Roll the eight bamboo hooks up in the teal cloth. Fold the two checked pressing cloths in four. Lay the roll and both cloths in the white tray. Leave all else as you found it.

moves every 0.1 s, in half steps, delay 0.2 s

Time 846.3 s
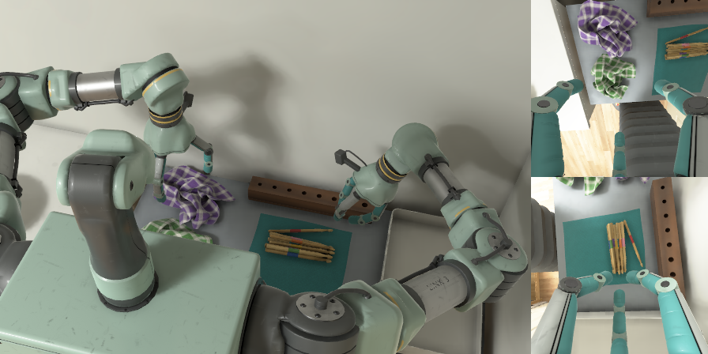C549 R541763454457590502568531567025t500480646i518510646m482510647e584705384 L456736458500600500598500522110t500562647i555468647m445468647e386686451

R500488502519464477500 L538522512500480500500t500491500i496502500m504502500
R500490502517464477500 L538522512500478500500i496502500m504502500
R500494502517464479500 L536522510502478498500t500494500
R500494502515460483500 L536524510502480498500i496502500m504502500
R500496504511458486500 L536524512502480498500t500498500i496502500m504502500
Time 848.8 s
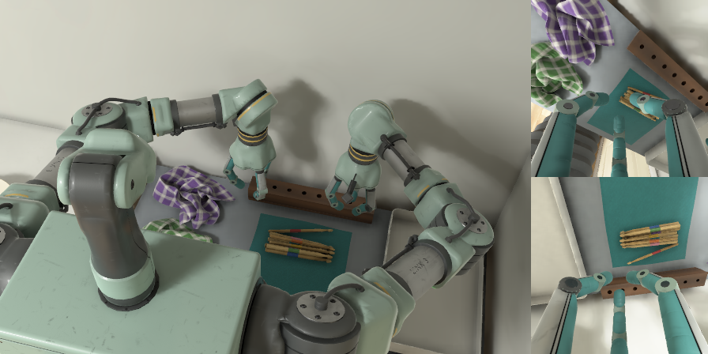C549 R544764461494600498433498574025t500480646i518510646m482510647e573707396 L494762472500600500560500580035t500526646i522487646m478487646e427699448

R498510508504456492500 L530524511500480500500t500487495i484509493m516509493
R498512506504458494500 L528522509500482500500t500499500i499501500m501501500
R498508504504470494500 L520516507t500493498i491505496m509505496
Lt500504503i507496504m493496504
Lt500498499i497502499m503502499
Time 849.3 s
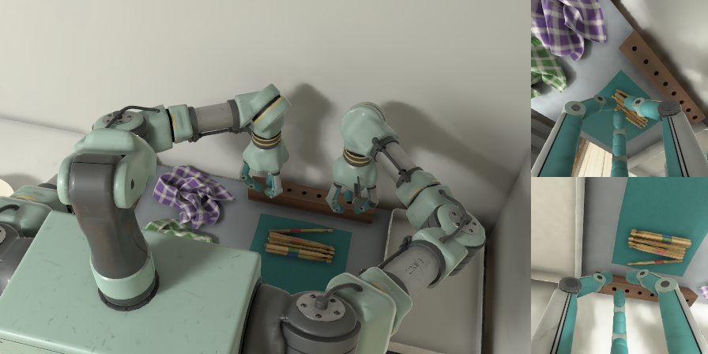C549 R544767462499600499414500550025t500480646i518510646m482510647e571709397 L500767474500600500549500587016t500518644i513493643m487493643e436702445

Lt500505503i507496504m493496504
hold
L496496498500498500500t500503502
hold
hold
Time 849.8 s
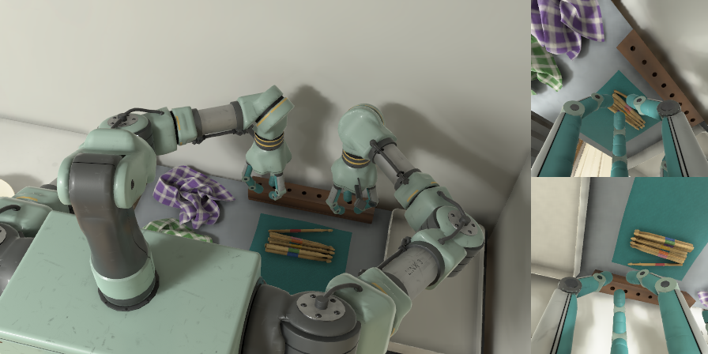C549 R544768462500600500412500548025t500480646i518510646m482510647e571709397 L500768474500600500548500588025t500521647i518490647m482490647e436702445

hold
hold
hold
L494494496
hold
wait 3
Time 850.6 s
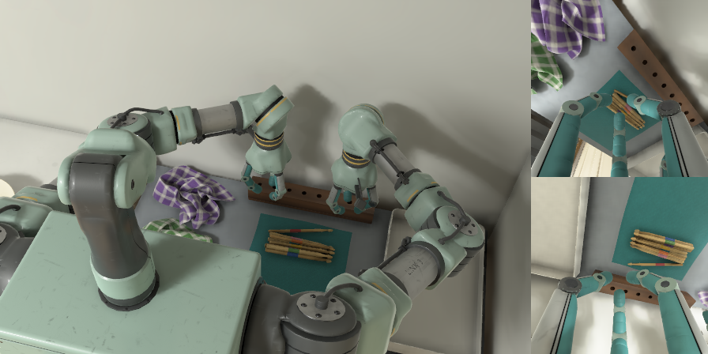C549 R544768462500600500412500548025t500480646i518510646m482510647e571709397 L500767474500600500548500588026t500521647i518490647m482490647e436702445

R498502498e492510506 L496502498e504508498
R498516498e492524506 L496516498e504520498
R496536498e492542506 L496536496e504540498
R496552498e492556504 L498554496e506556496
R498564498e492566504 L498566498e508564494
R498562498e492564504 L498562498e508564496
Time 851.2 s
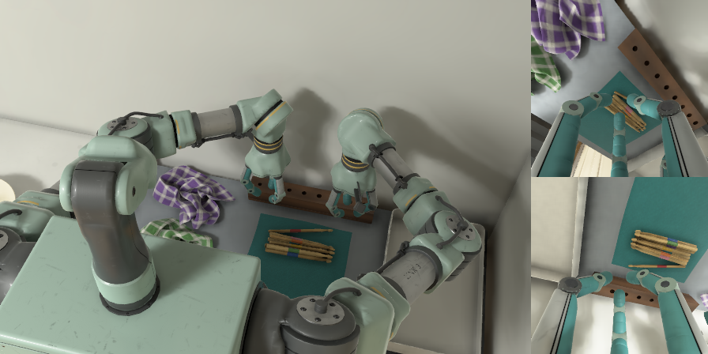C549 R544773462500600500412500548025t500480646i518510646m482510647e571715397 L500773474500600500548500588026t500521647i518490647m482490647e436707445

R498560498e494562504 L498558498e506560496
R498554498e494558506 L498554498e506558498
R498550498e496556506 L496550498e504556500
R498538498e498550506 L496538498e504548502
hold
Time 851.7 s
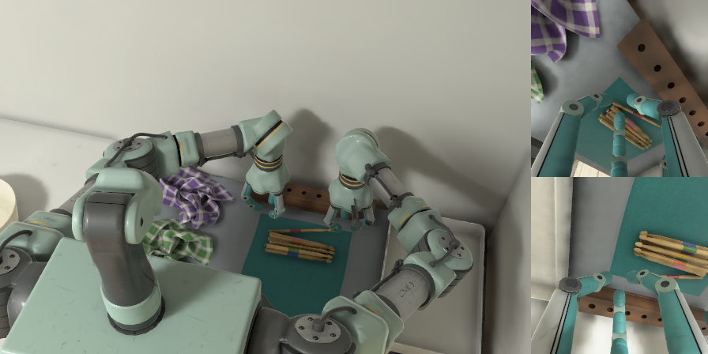C549 R544786462500600500412500548025t500480646i518510646m482510647e570727397 L500786474500600500548500588026t500521647i518490647m482490647e436720444

L498506498
hold
hold
hold
hold
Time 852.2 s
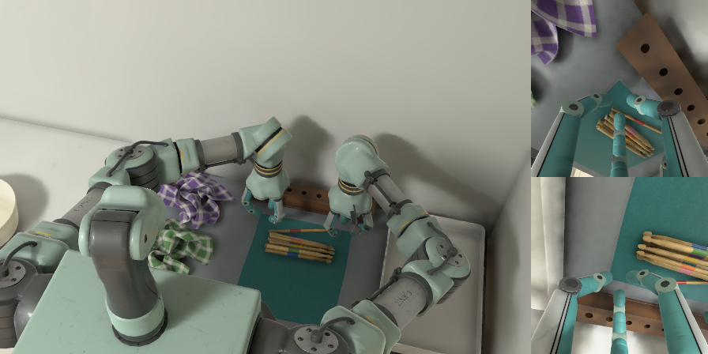C549 R544789462500600500412500548025t500480646i518510646m482510647e571731397 L500789474500600500548500588026t500521647i518490647m482490647e436723445

hold
R498504500 L498504500
R496510498 L496510500
R496514498 L496514498
R498516498 L496516498
R498516500 L498516500
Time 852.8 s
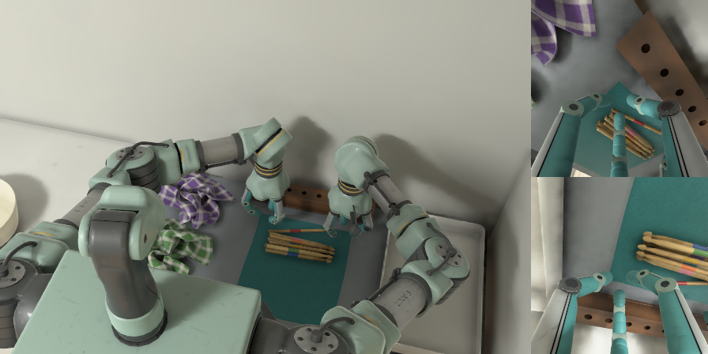C549 R544790462500600500412500548025t500480646i518510646m482510647e570732397 L500790474499600500548501588026t500521647i518490647m482490647e436724445

R498516500 L498516500
R496516500 L498516500e508502494
R498514498 L498514498e506500494
L496510498e506500496
R498502498 Le506500496
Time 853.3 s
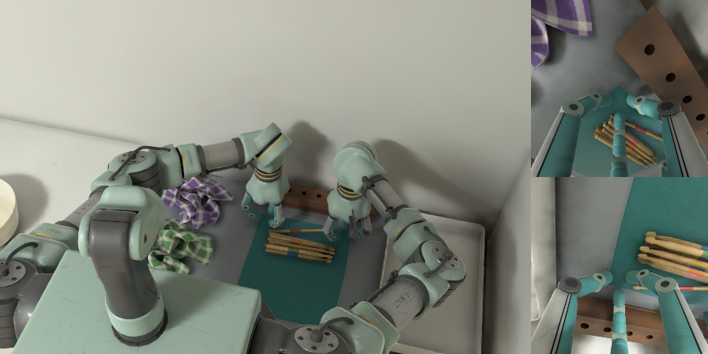C549 R544794463500600500412500548025t500480646i518510646m482510647e569734397 L500794474500600500548500588026t500521647i518490647m482490647e437725444

hold
hold
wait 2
R498500498 L498500498
R498502498 L498502498
R498506498 L498504498
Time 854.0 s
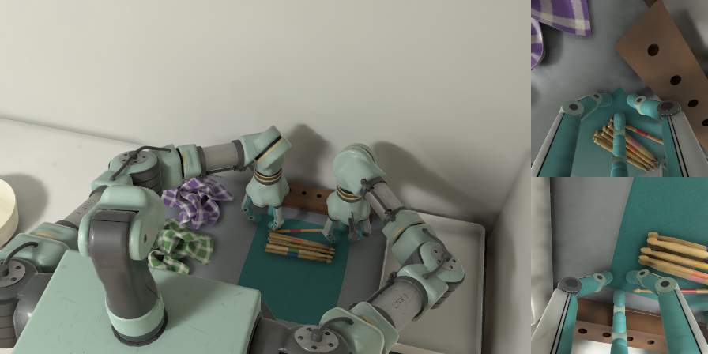C549 R544795463500600500412500548025t500480646i518510646m482510647e569735397 L500795475500600500548500588026t500521647i518490647m482490647e437725444

R498506498 L498506498
Ri501501500
R498506498i501501501 L498504498
Rm499501501
hold
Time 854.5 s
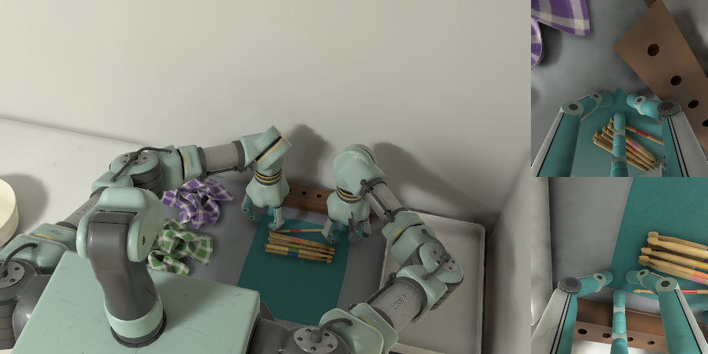C549 R544795463500600501412500548025t500480646i518509646m483510646e569735397 L500795474500600500548500588026t500521647i518490646m482490647e438725443

Ri501502501
R498504496m500501500 Lt500499500i499500500m501500500
R496504496t500505498i494497497m506497497 Lt500495498i494503498m506503498
Rt500511495i486493493m514492493 L498502496t500490496i488507495m512507495
R494504496t500518491i477487486m522487486 L498502494t500484492i481511489m519511489
R494500496t500520489i475485482m525486482 L498502494t500481490i478513485m524514484
R492498494t500515491 L498500492i482510487
R494500494i481490486m520489486 L498500492t500485492i481511486m521511485
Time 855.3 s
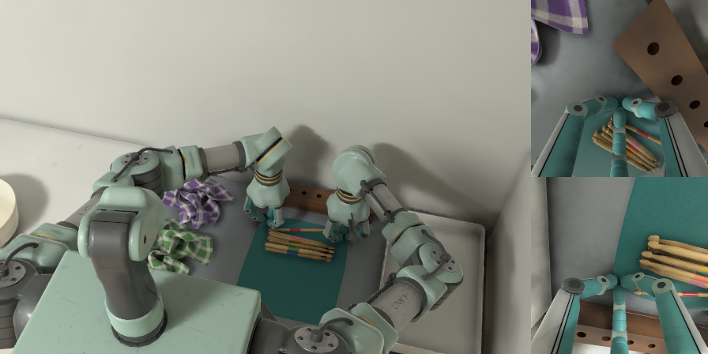C549 R543796463500600500412500548000t500491641i507503640m493503640e569735396 L500796474499600500548501588003t500510642i507496642m491496642e438726443

R494502494t500515491m520489485 L498500492t500484491i479512484m522512483
R494506496i480490485 L500502494
R492506496t500516491m521489484 L500504494t500484490i478513483m523512481
R492506496 L500504494
R490506494 L500504492
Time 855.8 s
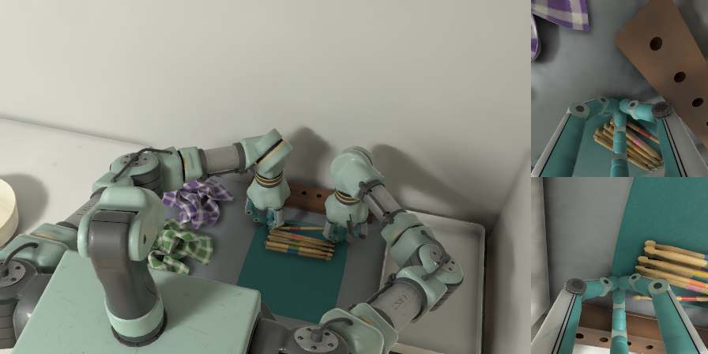C549 R543796462501600501412500548000t500491642i506502641m494503641e569735396 L501796473500600500548500588001t500508642i507496642m492496643e438726443

Ri480489484 L500504492
R490504494 L500504492
Rt500516490 L500504492
R492504494 L500504492
R492504494 L500504492
